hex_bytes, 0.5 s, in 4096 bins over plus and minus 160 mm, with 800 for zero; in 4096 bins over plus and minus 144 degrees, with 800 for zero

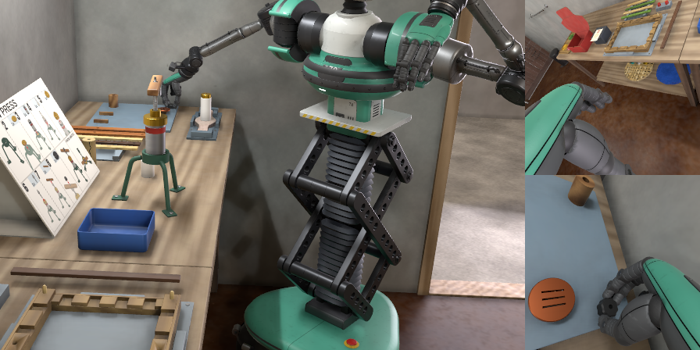R -313 646 2434, 0 100 0, -80 0 59, 19, tips 15 29 124, 24 64 125, 6 63 125, -10 41 62, -21 39 56. L 323 274 1326, 0 100 0, 65 0 76, 96, tips 15 12 123, 21 -106 124, 4 -106 125, -13 -107 122, -28 -104 102. Base. Camera 1472, 2 35 94, 100 -5 0

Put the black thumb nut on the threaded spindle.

A166CF5887FF8007F9F368008008008008008008008008008018007E07FB7FD7EE800800800800800800000800800800800800800800800800800800800800800800800800800
